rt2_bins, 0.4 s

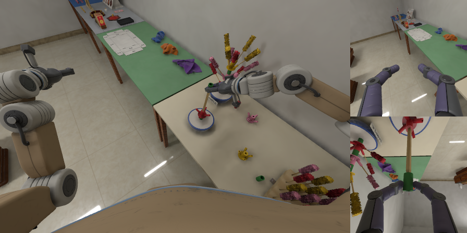R 525 -227 322, 70 31 -65, -40 91 1, 18, tips 0 -18 146, 0 16 146. L 565 379 433, 88 18 -44, 15 -98 -10, 41, tips 0 29 146, 0 -28 147. Base. Head -7 55. Camera 87 -9 753, 56 -6 -83, -11 -99 0

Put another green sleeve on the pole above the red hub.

0 128 128 95 128 128 128 249 128 128 128 128 128 128 128 128 128 128 128 128 172 128 128 128 128 128 128 128 128 128 128 128
